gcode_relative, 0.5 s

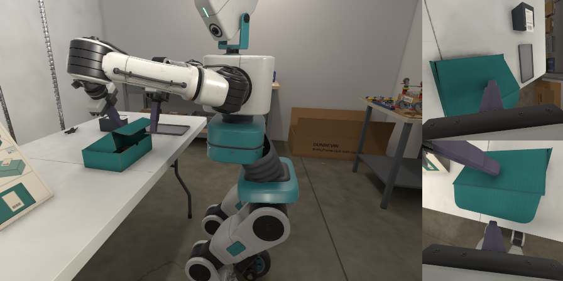R 379 -15 877, 3 33 -94, -1 -95 -33, 0. L 521 0 891, 0 -57 -82, -1 -82 57, 0. Base. Camera -34 842 1157, 19 -92 -33, -98 -21 2

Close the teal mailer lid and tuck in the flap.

T1 G91 G1 X0.2 Y13.9 Z-0.8 A0.8 B1.1 C0.5 S3.7
T2 G91 G1 X0.0 Y0.0 Z0.0 A0.0 B0.0 C0.0 S2.0
